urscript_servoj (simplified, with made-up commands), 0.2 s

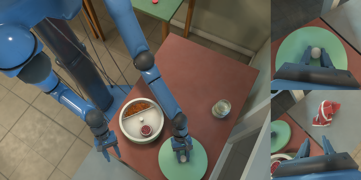R joints 6 -30 136 -22 -71 -147, 363 -323 161, 52 -40 -75, -62 -79 0, 42. L joints -28 34 41 28 -36 141, 649 -156 52, 44 -54 -71, -77 -63 0, 32. Torso joints 785. Base. Camera 585 -298 1163, -28 28 -92, 85 52 -10
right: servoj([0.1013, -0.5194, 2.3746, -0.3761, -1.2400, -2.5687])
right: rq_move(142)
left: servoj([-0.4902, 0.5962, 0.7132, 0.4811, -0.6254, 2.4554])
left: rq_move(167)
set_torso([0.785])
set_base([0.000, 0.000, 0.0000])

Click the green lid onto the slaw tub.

left: servoj([-0.4759, 0.5409, 0.9445, 0.4452, -0.8009, 2.4962])
left: rq_move(255)
set_base([0.000, 0.000, -0.0001])
